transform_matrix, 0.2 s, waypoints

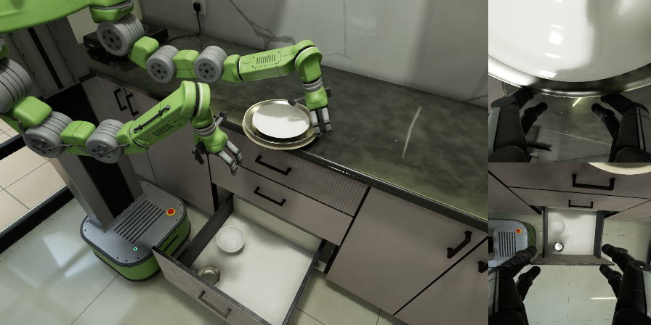R 559 73 908, 6 22 -97, 99 7 8, 100, tips 18 -58 147, 18 58 147, -18 58 147, -18 -58 147. L 764 406 912, 37 10 -92, -40 91 -7, 74, tips 18 45 147, 18 -46 146, -18 -45 147, -18 45 147. Camera 943 -398 1515, -37 59 -71, 85 53 0
right matrix: -0.084 0.994 0.064 0.559 0.973 0.068 0.219 0.073 0.213 0.081 -0.974 0.908; gripper: 0.100; thumb: 0.018 -0.058 0.147; index: 0.018 0.058 0.147; middle: -0.018 0.058 0.147; ring: -0.018 -0.058 0.147
left matrix: -0.836 -0.401 0.375 0.764 -0.394 0.914 0.099 0.406 -0.382 -0.065 -0.922 0.912; gripper: 0.074; thumb: 0.018 0.045 0.147; index: 0.018 -0.046 0.146; middle: -0.018 -0.045 0.147; ring: -0.018 0.045 0.147

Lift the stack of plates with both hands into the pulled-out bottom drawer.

right matrix: -0.085 0.994 0.065 0.558 0.973 0.068 0.219 0.073 0.213 0.082 -0.974 0.909
left matrix: -0.909 -0.187 0.372 0.733 -0.179 0.982 0.057 0.361 -0.376 -0.014 -0.926 0.911; thumb: 0.019 0.044 0.147; middle: -0.018 -0.046 0.146; ring: -0.018 0.046 0.146
